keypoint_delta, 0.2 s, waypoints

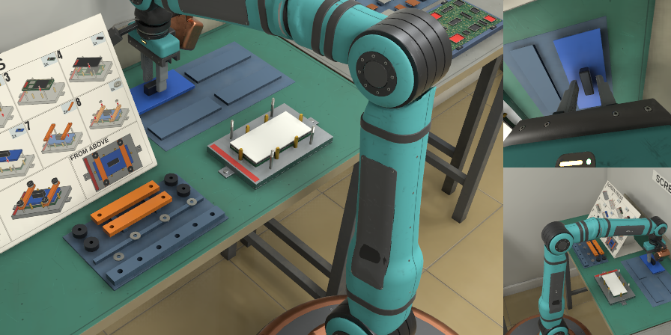R -142 944 1263, 0 100 0, -69 0 72, 34. Camera 984, 4 68 73, 100 -6 0

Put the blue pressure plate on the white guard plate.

R501509500499500501499500501
